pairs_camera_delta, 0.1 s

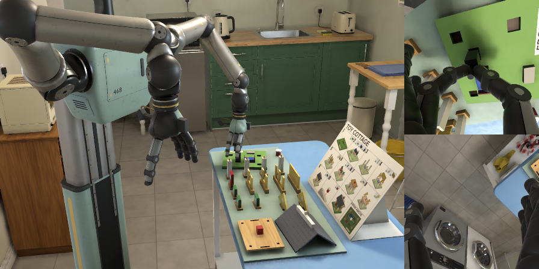R -79 76 1061, 2 92 39, 57 -33 75, 126, tips 0 -75 145, 23 74 147, 0 74 147, -23 74 147. L 162 67 1982, -1 95 30, 40 -27 87, 2, tips 0 11 144, 23 -78 145, 0 -9 146, -23 -79 145. Base. Camera 1722, -3 -92 -39

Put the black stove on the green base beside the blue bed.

R: position x=+0 y=+0 z=+0 rotation rx=+0.0 ry=+0.0 rz=-0.1 | L: position x=-1 y=+4 z=+2 grip=-2 thumb thumb_x=+0 thumb_y=-12 thumb_z=-6 index index_x=+0 index_y=+0 index_z=+0 middle middle_x=+0 middle_y=+18 middle_z=-9 ring ring_x=+0 ring_y=+0 ring_z=+0 | base forward=+0 left=+0 turn_left=+0.0
